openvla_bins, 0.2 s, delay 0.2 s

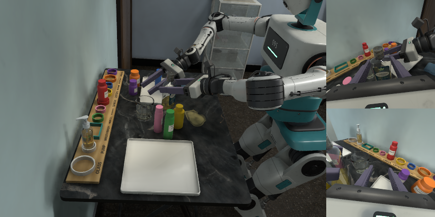R -71 -93 1236, -80 58 -14, -50 -52 70, 58. L 20 -94 1142, -81 -5 59, 55 -44 71, 73. Base. Camera 710, 7 -82 -56

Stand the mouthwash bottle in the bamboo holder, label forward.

128 128 128 128 128 128 116 121 110 109 129 118 121 129 128 128 128
